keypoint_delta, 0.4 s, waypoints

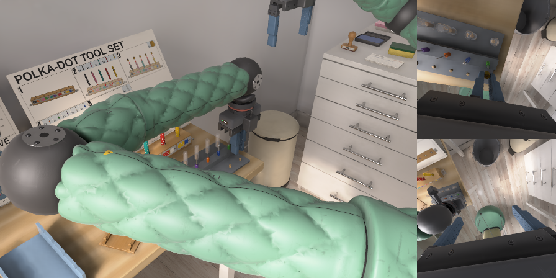R 200 312 867, 0 100 0, 76 0 65, 110. L 82 580 760, -1 100 0, 71 1 70, 12. Camera 620, 0 59 81, 100 -1 0

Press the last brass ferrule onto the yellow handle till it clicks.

R500500500500500500500500500 L488412504491500493509500509
